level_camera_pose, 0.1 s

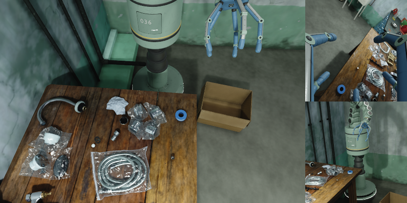R 220 449 437, -4 56 -83, -97 19 17, 135, tips 0 -78 192, 68 -22 192, 42 58 192, -42 58 192, -68 -22 192. Camera 833, -4 87 50, 100 4 0
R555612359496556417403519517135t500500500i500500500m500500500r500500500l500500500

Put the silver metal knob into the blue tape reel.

R550618351501559419405525517117t500509500i489503500m493491500r507491500l511503500
